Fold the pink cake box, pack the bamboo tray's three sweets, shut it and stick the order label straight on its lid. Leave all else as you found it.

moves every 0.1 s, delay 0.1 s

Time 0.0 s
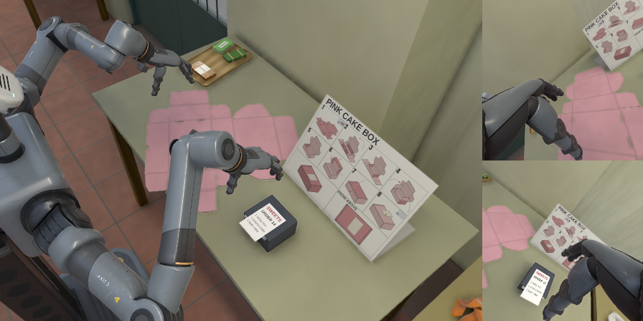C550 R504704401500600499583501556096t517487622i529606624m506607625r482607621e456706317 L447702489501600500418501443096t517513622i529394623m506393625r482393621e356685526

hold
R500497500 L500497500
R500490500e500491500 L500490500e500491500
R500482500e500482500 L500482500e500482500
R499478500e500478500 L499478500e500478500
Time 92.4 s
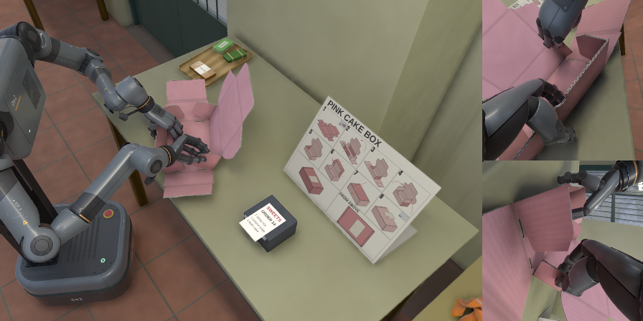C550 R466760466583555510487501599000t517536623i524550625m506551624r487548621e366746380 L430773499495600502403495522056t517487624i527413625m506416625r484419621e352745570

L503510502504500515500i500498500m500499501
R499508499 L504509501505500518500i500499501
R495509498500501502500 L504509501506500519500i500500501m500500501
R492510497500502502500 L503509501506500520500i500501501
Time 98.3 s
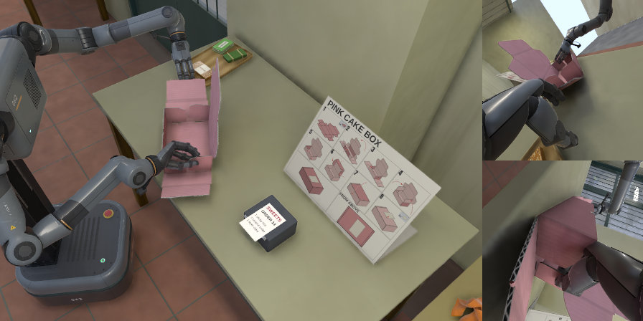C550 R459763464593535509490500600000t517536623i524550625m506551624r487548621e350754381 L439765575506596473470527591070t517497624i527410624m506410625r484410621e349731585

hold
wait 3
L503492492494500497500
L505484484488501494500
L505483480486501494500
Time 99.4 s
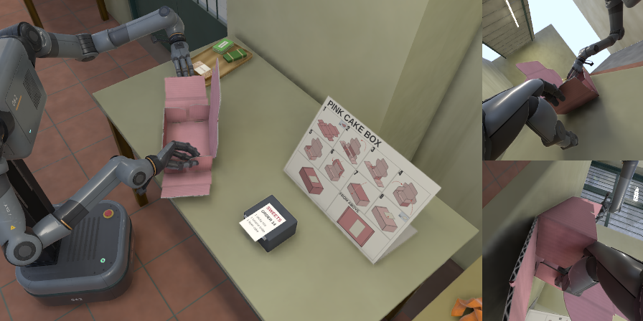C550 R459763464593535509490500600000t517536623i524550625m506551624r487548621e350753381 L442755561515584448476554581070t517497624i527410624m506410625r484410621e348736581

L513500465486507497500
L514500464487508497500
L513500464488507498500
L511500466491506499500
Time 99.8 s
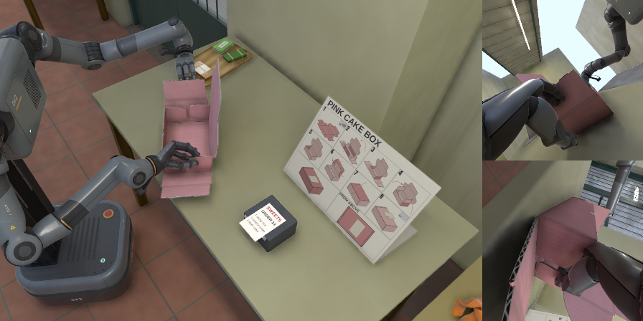C550 R459763464593535509490500600000t517536623i524550625m506551624r487548621e350754381 L447754545513570430488571569070t517497624i527411624m506410625r484410621e356740573

L510501469495506499500
L508503473498505500500
L506504475501503500500
L505504474507502501500i500499501
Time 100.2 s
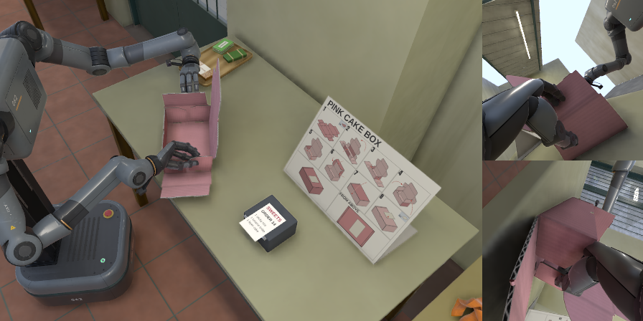C550 R459763464593535509490500600000t517536623i524550625m506551624r487548621e350754381 L450754533508565424493576564070t517497624i527411624m506410625r484410621e363741566

L504504472513501501500e499500501
L503504476517500501500
L502505483518499502500i500501500
L502505489518499502500m500498500
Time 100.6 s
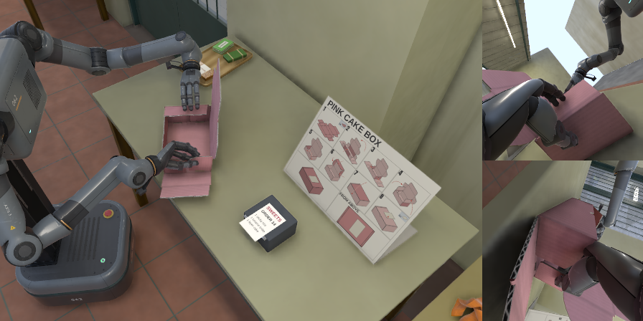C550 R459763464593535509490499600000t517536623i524550625m506551624r487548621e350754381 L451756522506579438493562578070t517497624i528410625m506410624r484410621e363740566

L502505492517500501500
L502504495511500501500
Li500499499
L501502499m500501500
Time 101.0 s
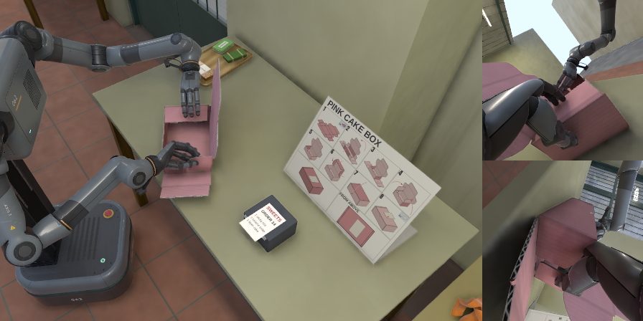C550 R459763464593535509490499600000t517536623i524550625m506551624r487548621e350754381 L451757520505589455492546589070t517497624i527411625m506409624r484410621e364738568

Rt504520492m500495498
Lm500501501
L501502500m500501501
hold
Lm500501500
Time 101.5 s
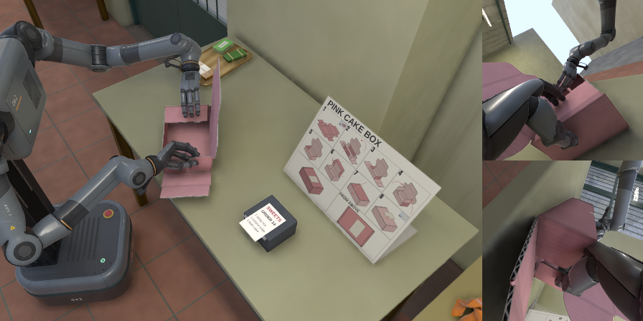C550 R459763464593535509490499600000t517536623i524550625m506551624r487548621e350754381 L451758520505589455492545589071t517497624i528410624m506409625r484410621e364738568

L501501500
Lm500502500
hold
L501502500501500500500t500498500i500504501m500503500r500503500
L502505498505501499500t500496500i499507501m500505500r500505500
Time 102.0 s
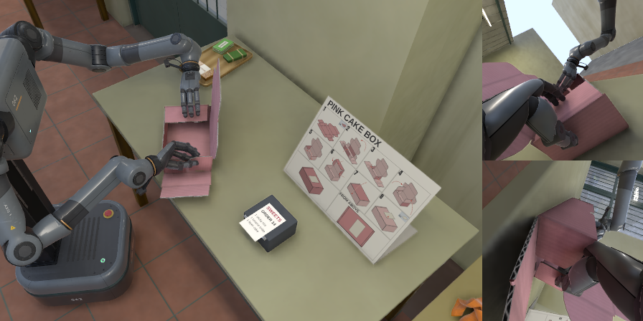C550 R459763464593535509491499600000t517536623i524550625m506551624r487548621e350754381 L451757520505589455492545589071t517497624i528410624m506409625r484410621e364738568

L502507497509501497500t500496500
L502508496511501496500t500496500i500504500m500505500r500505500
L503510497511500496500t500496500i500498500m500499500r500505500
L502510499512499494500t500496500m500498500r500505500
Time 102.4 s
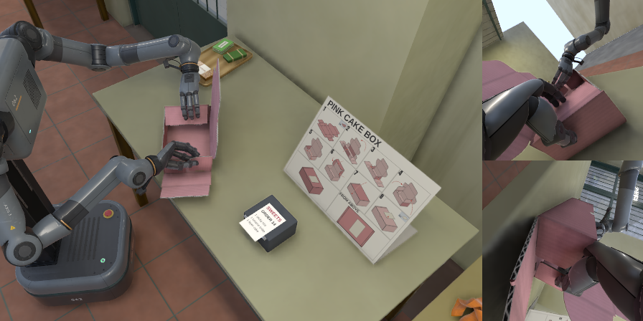C550 R459763464593535509491499600000t517536623i524550625m506551624r487548621e350754381 L451759519508593465495536593062t517493624i527415625m506414625r484415621e364738569

L501510499513498491500t500496500r500505500
L501510499514498490500t500496500r500505500
L501509499514498489500t500496500i500499500r500505500
L500508500512497487500t500496500r500505500
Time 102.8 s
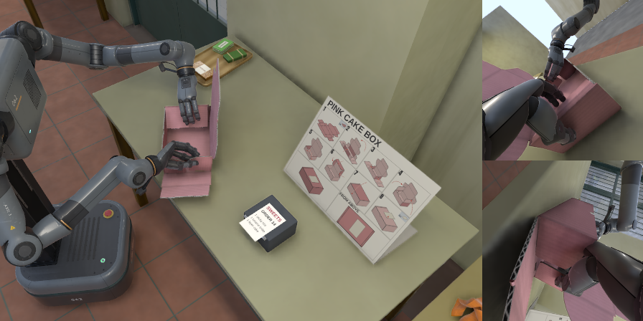C550 R459763464593535509490499600000t517536623i524550625m506551624r487548621e350754381 L452763519517596480496521598060t517489624i527412625m506412625r485421621e362738571

L500507501510497485500t500496500i500499500r500505500
L501507502510497485500t500495500i500503500m500502500r499492500
L501507502510497485500
L501506502508497485500t500496499i500505500m500503500r499493500
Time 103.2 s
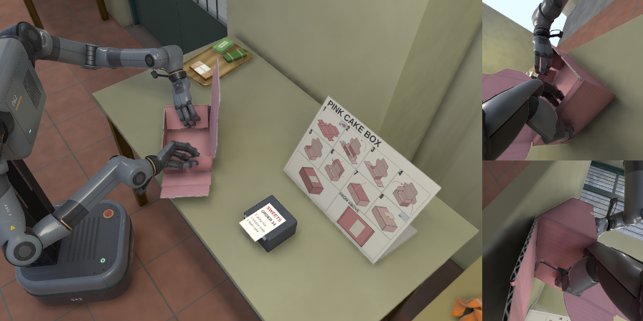C550 R459763464593535509490499600000t517536623i524550625m506551624r487548621e350754381 L452765520540592500494503600056t517483624i527411625m506412625r485425621e355740574

R502508500 L501505503506497486500t500496499i500505500m500503500r500499500
L501504504505497486500t500496499i500505500m500503499r500502500
L502503504504497487500i500505500m500503500
L502502504503498492500t500497500i500505500r500503500
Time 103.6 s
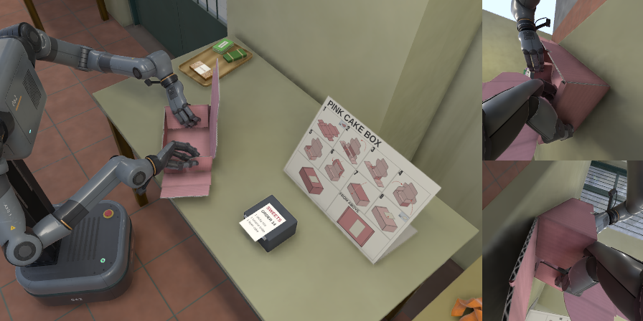C550 R459763464593535509490499600000t517536623i524550625m506551624r487548621e350754381 L452766521558581511489495599048t517479623i527414625m506416624r484419621e346744575

L502502505501500497500m500502500
L502501506t500498500i500505500m500502500r500502500
L502501506499500500500i500506500m500502500r500502500
Lt500498500m500502500
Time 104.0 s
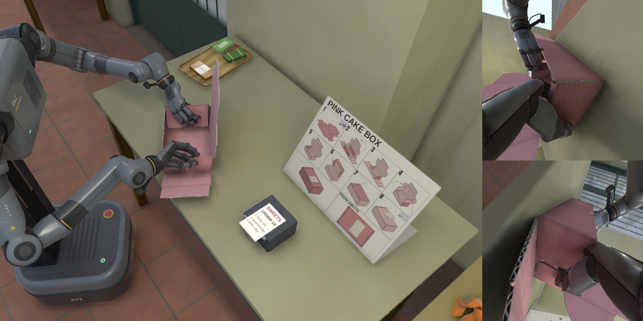C550 R459763464593535509490499600000t517536623i524550625m506551624r487548621e350754381 L453767523564576513488493599043t517476623i527415625m506418624r485421621e343745575

R502508499
R501501500500500500500 L501501500i499507500m500501500r500501500
Lt500499500m500501500r500502500
Lt500499500m500501500
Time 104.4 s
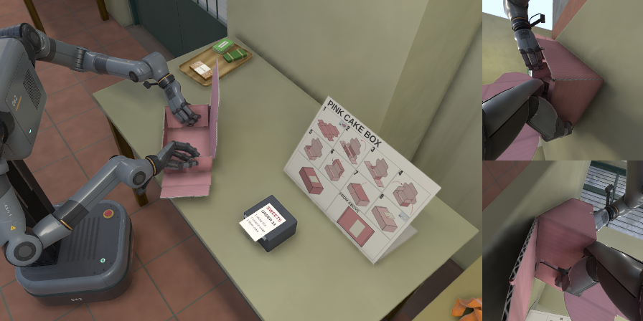C550 R459763464593536509490499600000t517536623i524550625m506551624r487548621e350753381 L453767523564576512488494599040t517475623i527415625m506420624r485423621e342745576

Lt500498500i500505500m500502500r500502500
hold
Lt500498500i500505500r500501500
Li500506500m500501500r500501500
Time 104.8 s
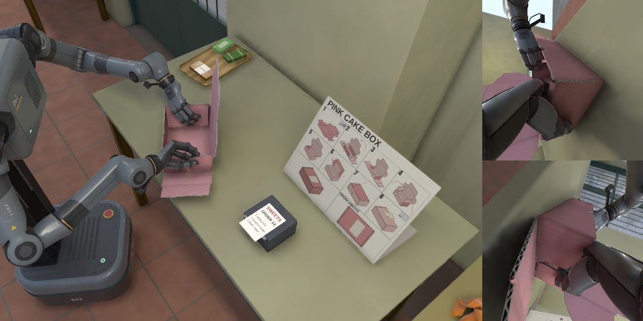C550 R459763465593536509491499600000t517536623i524550625m506551624r487548621e350754381 L453767523564576513487494599036t517473623i527418625m506422624r485425621e342745576

L501500502t500498500m500501500r500501500
L501500503500501500500t500497499i499507499m500502499r500502500
Lt500496499
L500499502499501500500t500496499i499508499m500502500
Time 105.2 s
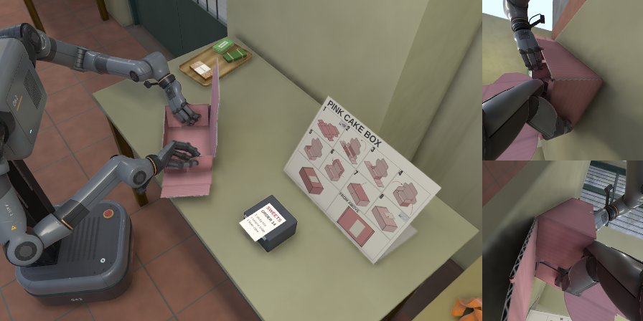C550 R459763464593536509491499600000t517536623i524550625m506551624r487548621e350754381 L453767524564576512488494599034t517471623i527419625m506423624r485426621e342744576

L500499502498502500500t500496499m500502500
L500499502498502500500t500495499i499508499
L501499501498501500500t501494499i499509499m500502500r500501500
L501500501498501500500t501493499i499510499m500502500
